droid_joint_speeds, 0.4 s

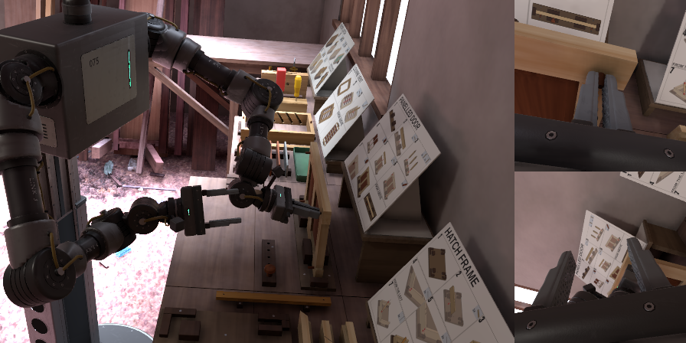R joints 35 33 -95 122 63 -22 -101, 501 -69 339, 87 48 10, 30 -36 -88, 56. L joints 68 15 -108 88 -44 -98 -20, 644 163 226, 91 34 -23, 35 -94 0, 7. Torso joints 911. Base. Camera 878 -1045 1015, -28 83 -49, 93 36 7

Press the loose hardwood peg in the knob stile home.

[0.00, 0.00, 0.00, 0.01, 0.00, 0.00, -0.01, 0.49, -0.04, -0.02, -0.01, 0.03, 0.01, -0.12, 0.01, 1.00, 0.000, 0.000, 0.000, 0.000]
